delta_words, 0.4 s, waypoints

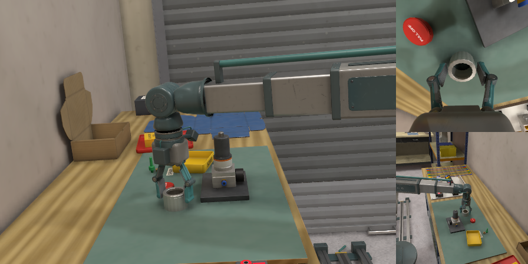R -86 405 944, 0 100 0, 87 0 -50, 65. Camera 447, -2 26 96, 100 8 0

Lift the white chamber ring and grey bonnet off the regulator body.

R right 10 up 80 away 10 cw 25
